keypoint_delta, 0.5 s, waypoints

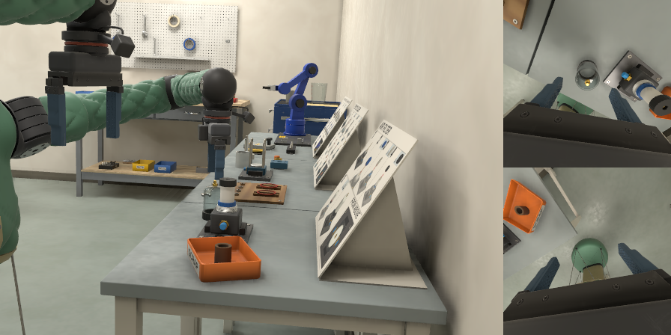R -247 105 825, 0 100 0, -41 0 -91, 110. L -78 245 1310, 0 100 0, 25 0 -97, 87. Camera 1166, 1 17 98, 100 -5 0

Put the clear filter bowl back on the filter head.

R500500500 L500575501498500511504502484
